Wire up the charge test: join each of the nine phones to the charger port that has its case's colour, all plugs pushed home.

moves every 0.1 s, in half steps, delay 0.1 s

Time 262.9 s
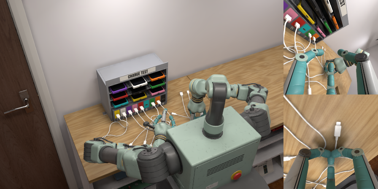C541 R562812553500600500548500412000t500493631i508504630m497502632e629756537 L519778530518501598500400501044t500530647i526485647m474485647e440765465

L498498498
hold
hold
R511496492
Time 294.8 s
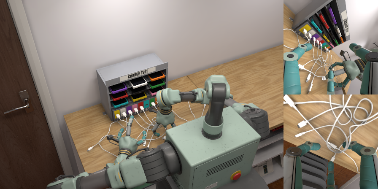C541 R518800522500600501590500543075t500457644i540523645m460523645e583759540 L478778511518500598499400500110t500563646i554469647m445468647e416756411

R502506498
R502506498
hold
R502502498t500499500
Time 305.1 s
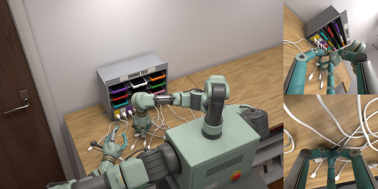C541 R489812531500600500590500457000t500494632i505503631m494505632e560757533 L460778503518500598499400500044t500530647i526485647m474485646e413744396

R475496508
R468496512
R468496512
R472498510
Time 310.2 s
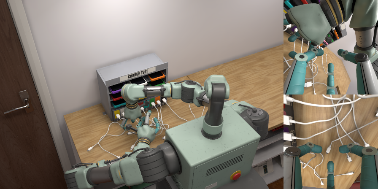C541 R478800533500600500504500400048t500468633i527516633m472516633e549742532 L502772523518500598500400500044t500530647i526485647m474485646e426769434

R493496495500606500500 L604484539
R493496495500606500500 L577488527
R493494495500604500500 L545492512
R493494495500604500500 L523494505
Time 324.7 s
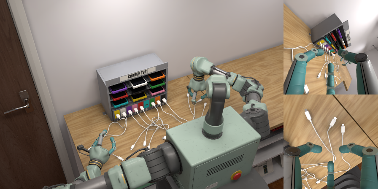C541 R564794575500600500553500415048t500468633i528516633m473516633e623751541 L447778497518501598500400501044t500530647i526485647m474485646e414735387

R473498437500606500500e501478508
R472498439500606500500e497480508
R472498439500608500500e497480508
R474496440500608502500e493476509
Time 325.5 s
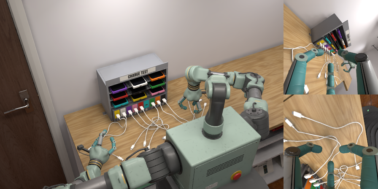C541 R555794556500600500443500418048t500468633i528516633m473516633e624743543 L447778497518501598500400501044t500530647i526485647m474485646e414735387

R472498439500606500500
R472498439500608502500
R472498439500608502500
R474498440500608502500e470482510
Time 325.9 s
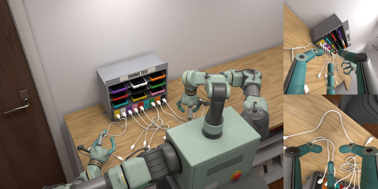C541 R550794545500600500405500469048t500468633i528516633m473516633e620737546 L447778497518501598500400501044t500530647i526485647m474485646e414735387

R474498440498608500500
R474496440498606500500
R474498440500606500500
R474496440500606500500
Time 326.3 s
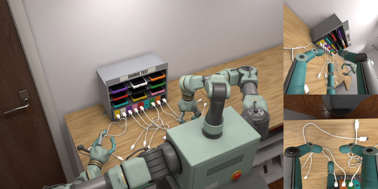C541 R546794537500600500402500519048t500468633i528516633m473516633e616735547 L447778497518501598500400501044t500530647i526485647m474485646e414735387

R473500437500604502500
R469504431500596502500e444484508
R466510424500578502500
R462520416500556500500
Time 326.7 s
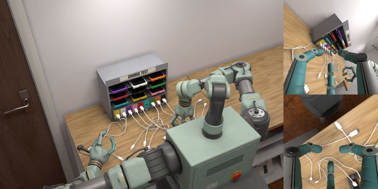C541 R541795527500600501426499567048t500468633i528516633m473516633e609730549 L447778497518501598500400501044t500530647i526485647m474485646e414735387

R463522418500534500500
R470522429
R479516450
R490508472
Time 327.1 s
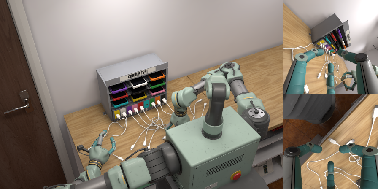C541 R535798515500600501440500580048t500468633i528516633m473516633e597730549 L446778497518501598500400501044t500530647i526485647m474485646e414735387

hold
hold
hold
hold
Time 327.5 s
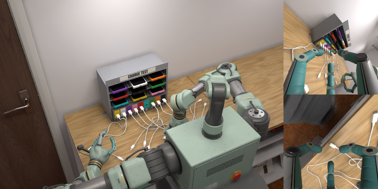C541 R534799513500600501441500580048t500468633i528516633m473516633e593731549 L447778497518501598500400501044t500530647i526485647m474485646e414735387

hold
R502522498498504500500t500505500i496498500m505497500
R502546500498508502500
R502562500498510502500i496498500e509560491
R502562500t500505500i496498500m505497500e510562489
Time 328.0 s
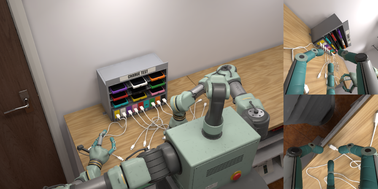C541 R534803513500600500442500582041t500472633i525514633m476514633e593733549 L447778497518501598500400501044t500530647i526485647m474485646e414735387

R502550500500506500500t500506500i496498500m505497500e505550491
R502538500i496498500m505497500
R502524500i496498500m505497500
R502514498t500503500i496497500m505497500
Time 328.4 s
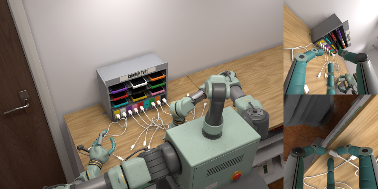C541 R534811513500600499445500584030t500477633i521512632m482511633e594742547 L447778497518501598500400501044t500530647i526485647m474485646e414735387

R502506498t500503500i496497500m505497500
Rt500504500i496497500m505497500
Rt500504500i496498500m505497500
Rt500504500i496498500m504497500
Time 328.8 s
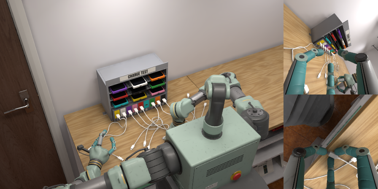C541 R534813513500600500445500584019t500481633i516509633m487507633e595743547 L447778497518501598500400501044t500530647i526485647m474485646e414735387

Rt500499499i496498500m504497500
Rt500502498i497499498m502499498
Rt500504496i494497495m506497495
Rt500507496i492496494m508496493
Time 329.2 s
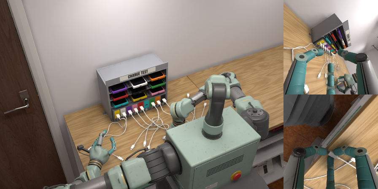C541 R534813513500600500445500584016t500482632i515508633m489506633e595743547 L447778497518501598500400501044t500530647i526485647m474485646e414735387

hold
Rt500504499m508497495
Rt500503499
hold
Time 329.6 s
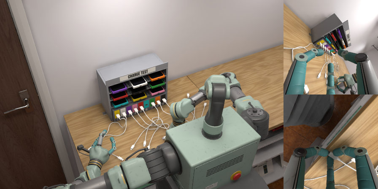C541 R534813513500600500445500584013t500485631i514507631m490505631e595743547 L447778497518501598500400501044t500530647i526485647m474485646e414735387

hold
R502492498t500505497i490496494m511496493
R502484498i489496494
R504464501500498500500t500506496
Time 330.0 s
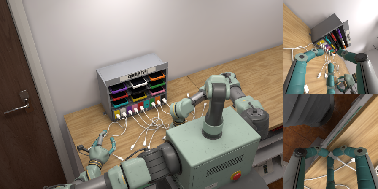C541 R534812513500600500445500584012t500485631i514507631m490505631e595743547 L447778497518501598500400501044t500530647i526485647m474485646e414735387

R504444503500496500500m511496492
R508436511500484500500
R513442524500468500500
R521460539500444500500e540486504
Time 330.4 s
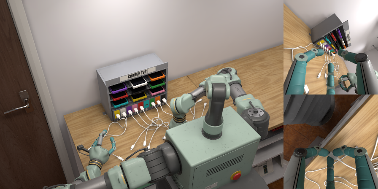C541 R534805514500600500442500581012t500485631i513507631m490505631e595737548 L447778497518501598500400501044t500530647i526485647m474485646e414735387

R526478556500424500500
R533494565500410500500
R534502572500402500500
R536506574500398500500
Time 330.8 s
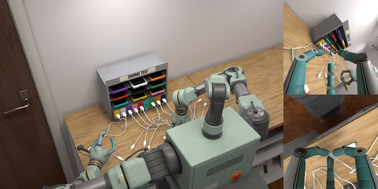C541 R538801523500600499415500552012t500485631i513507631m490505631e602736548 L447778497518501598500400501044t500530647i526485647m474485646e414735387

R536508574500398500500
R532512569502406500500e548534487
R528520559502418500500
R522532542502438500500
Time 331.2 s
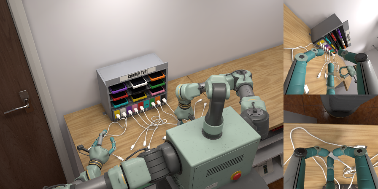C541 R543803534500600499400500502012t500485631i513507631m490505631e611740547 L447778497518501598500400501044t500530647i526485647m474485646e414735387

R514542526500460500500i489497494m512497492
R508542511
R503536505
R502524500
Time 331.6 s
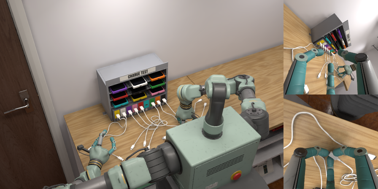C541 R545809539501600499402500479012t500485631i513507631m490505631e614746545 L447778497518501598500400501044t500530647i526485647m474485646e414735387

hold
hold
hold
hold
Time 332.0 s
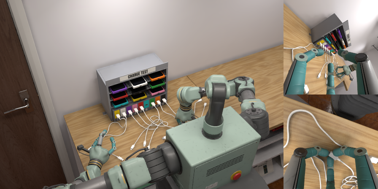C541 R545812539501600499402500479012t500485631i513507631m490505631e615748544 L447778497518501598500400501044t500530647i526485647m474485646e414735387

Rt500504498i492498496m509498495 L514498504
Rt500501499i497499499m503499499 L529498510
R502496498t500499500i501500500m499500500 L555498522e495528534
Rt500497500i502501500m498501500 L578498533
Rt500496500i503502500m497502500 L601496543
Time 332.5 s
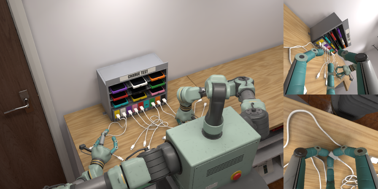C541 R545812539501600499402500479013t500484631i514507632m489505632e615748544 L450778498518501598500400501044t500530647i526485647m474485646e414737388

R502492498t500495500i503503500m496503500 L614498549
R502480498t500488501i511507500m487509500 L617498547
R502462498t500487501m486509500 L609500544
R497438495500498500500t500490501i509506501 L588500535e513560579
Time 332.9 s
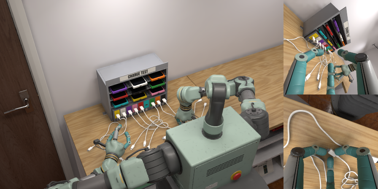C541 R545811539500600499402500479025t500478632i519510632m484508632e614748544 L466778506518501598499400501044t500530647i526485647m474485646e414748400

R491418493500496500500m494504501 L565500525
R480416485500482500500 L538498514
R473426480500466500500
R469448477500440500500e460482508
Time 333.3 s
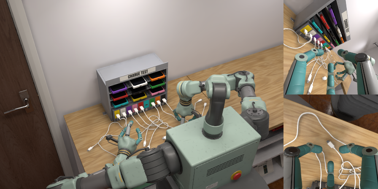C541 R544801538500600499403500476047t500468633i527516632m473515633e613740546 L478778511518501598500400501044t500530647i526485647m474485646e416756410

R471468480500418500500e463506503
R475484480500404500500
R478494483500396500500
R480496485500392500500
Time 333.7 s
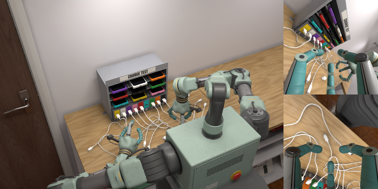C541 R539794535501600499419500442048t500468633i527516633m473516633e607738547 L478778511518501598500400501044t500530647i526485647m474485646e416756410

R480498485500390500500e471536494
R480498485500390500500
R480498485500390500500
R480498485500390500500
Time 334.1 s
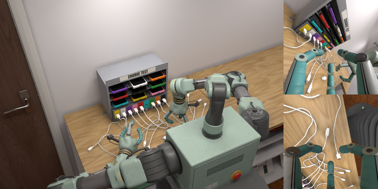C541 R535794533501600500465500406048t500468633i527516633m473516633e603743547 L478778511518501598500400501044t500530647i526485647m474485646e416756410

R480498485500390500500
R480498485500390500500e471536490
R480498485500390502500e473538488
R480498485500390502500e472542486
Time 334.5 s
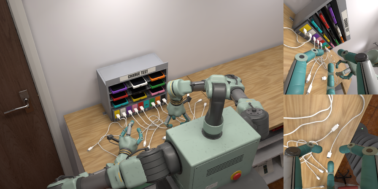C541 R532794531501600500524500403048t500468633i527516633m473516633e598747546 L478778511518501598500400501044t500530647i526485647m474485646e416756410

R480498485502390502500e470542484
R480498485502390500500
R480498485502388500500e471522490
R482498485500388500500
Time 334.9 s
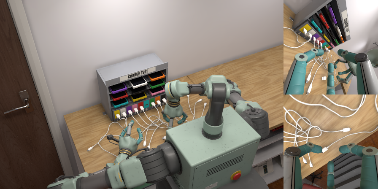C541 R528794528500600500574500433048t500468633i527516633m473516633e594753544 L478778511518501598500400501044t500530647i526485647m474485646e416756410

R482496485500390500500e475508494
R480498485500390500500e475506494
R480500485500392500500e476502497
R475508480500404500500e469516490
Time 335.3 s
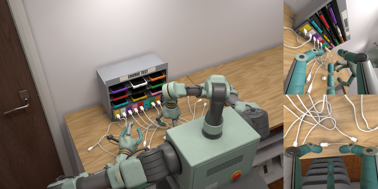C541 R525794526500600500599500487048t500468633i527516633m473516633e590755543 L478778511518501598500400501044t500530647i526485647m474485646e416756410

R471518478500420500500e466524485
R469524477500446500500e468524485
R473526480500468502500e474522486
Re483516490
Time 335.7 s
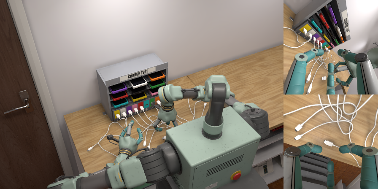C541 R520797523500600500594500533048t500468633i527516633m473516633e585757541 L478778511518501598500400501044t500530647i526485647m474485646e416756410

R493510493
R501502496500498500500
hold
R502498498
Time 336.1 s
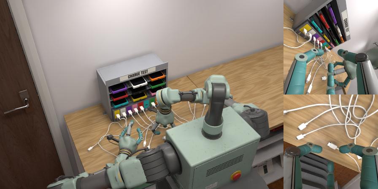C541 R518799522500600500592500539048t500468633i527516633m473516633e583759540 L478778511518501598500400501044t500530647i526485647m474485646e416756410

hold
R502500498t500504500i496498500m504498500
R500520498t500505500i496497500
R500542498500502500500t500504500i496497500m505497500
R500558498t500506500i496497500m505497500
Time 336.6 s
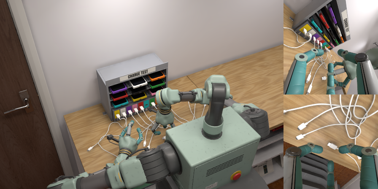C541 R517800522500600500592500540042t500471633i525515633m475515633e583759539 L478778511518501598500400501044t500530647i526485647m474485646e416756410

R500560498t500506500i496498500m504497500
R502550498i496498500m505497500
R502536498t500503500i496498500m505497500
R502524498t500502500i496498500m505497500
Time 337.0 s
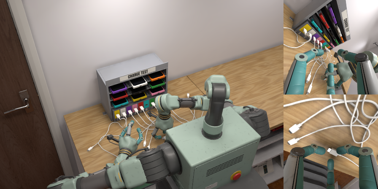C541 R517810522500600500592500539030t500478633i520512633m481511633e584769535 L478778511518501598500400501044t500530647i526485647m474485646e416756410

R502514498t500503500i496498500m505497500
Rt500503500i496498500m505497500
Rt500504500i496497500m505497500
Rt500504500i499500500m501500500
